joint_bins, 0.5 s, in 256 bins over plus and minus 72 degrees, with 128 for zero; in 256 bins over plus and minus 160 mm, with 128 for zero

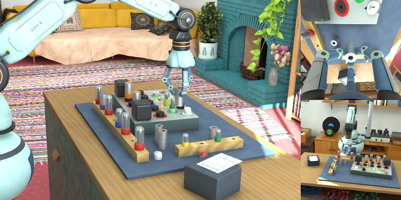R joints 0 40 70 0 65 35, 609 2 186, 0 -1 -100, 82 -57 1, 21, tips 0 -20 145, 16 10 145, -15 8 145. Torso joints 311. Base. Camera -61 -1370 646, 36 88 -31, 93 -37 1

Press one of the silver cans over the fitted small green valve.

110 142 100 126 143 146 33 128 128 128 128 128 128 128 128 128 128 128 128 128
